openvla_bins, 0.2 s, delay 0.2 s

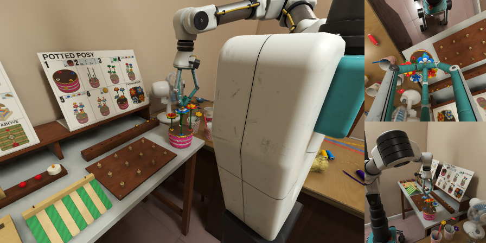R 2 -72 683, -5 89 46, -100 -6 1, 0, tips 0 -6 199, 5 3 198, -5 3 198. Base. Camera 459, 4 -89 -45

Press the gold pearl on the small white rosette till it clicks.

128 131 129 128 128 128 0 128 130 128 124 126 127 132 127 126 128 128 128
